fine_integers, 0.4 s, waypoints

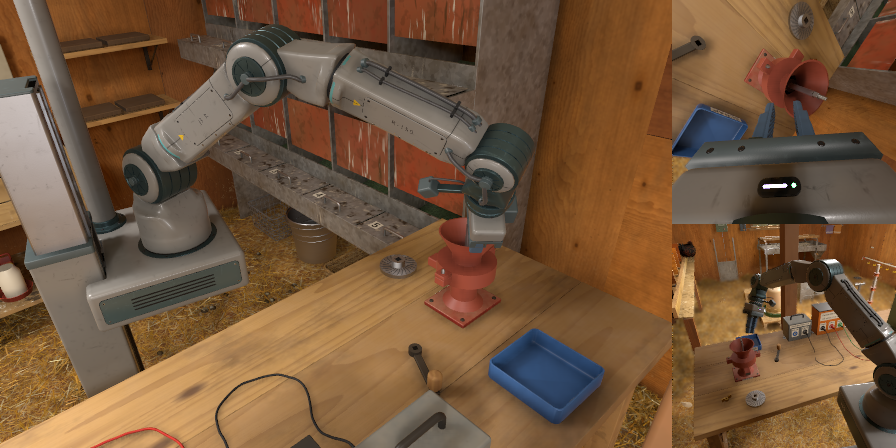R 494 -437 202, 29 43 -85, 47 71 52, 26. Base. Camera -3 -961 638, 36 79 -50, 89 -45 -6
49437,-43696,20152,8337,27579,7701,2620,0,0,0

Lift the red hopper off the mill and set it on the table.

50868,-41472,15695,8349,27581,7709,2620,10,0,3
